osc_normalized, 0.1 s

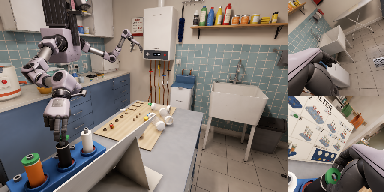R 382 -852 176, -7 -21 -97, 33 -93 18, 37, tips 15 21 124, 23 72 125, 5 73 125, -12 43 55, -28 40 51. L 592 425 424, 0 0 -100, -100 0 0, 96, tips 15 12 123, 26 -105 124, 5 -106 125, -16 -106 122, -40 -102 103. Base. Camera 680 -1317 496, 0 94 -33, 100 0 1

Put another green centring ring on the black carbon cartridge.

[0.000, 0.000, 0.000, 0.000, 0.000, 0.000, 0.54, 0.000, 0.000, 0.000, 0.000, 0.000, 0.000, 0.000, 0.000, 0.000, 0.000, 0.000, 0.000, 0.000, 0.000, 0.000, 0.000, 0.000, 0.000, 0.000, 0.000, 0.000, -1.00, 0.000, 0.000, 0.000, 0.000, 0.000, 0.000, 0.000, 0.000, 0.000, 0.000, 0.000, 0.000, 0.000, 0.000, 0.000, 0.000, 0.000, 0.000]
